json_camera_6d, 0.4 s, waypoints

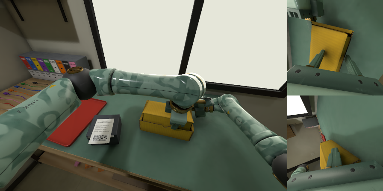R 192 72 583, -90 16 40, 37 77 51, 0. L 130 96 452, 9 54 83, -23 83 -51, 66. Base. Head 14 38. Camera 458, 0 -79 -62
{"right": {"position": [0.192, 0.072, 0.583], "rotation": [0.227, -0.611, 0.758, 0.367, 0.775, 0.515], "gripper": 0.000}, "left": {"position": [0.130, 0.096, 0.452], "rotation": [0.968, 0.149, -0.204, -0.235, 0.826, -0.512], "gripper": 0.066}, "base": [0.000, 0.000, 0.000], "head": [0.245, 0.664]}

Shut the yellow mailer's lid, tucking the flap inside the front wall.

{"right": {"position": [0.192, 0.072, 0.583], "rotation": [0.227, -0.612, 0.758, 0.368, 0.774, 0.515], "gripper": 0.000}, "left": {"position": [0.128, 0.115, 0.457], "rotation": [0.966, 0.152, -0.208, -0.250, 0.745, -0.618], "gripper": 0.066}, "base": [0.000, 0.000, 0.000], "head": [0.244, 0.664]}
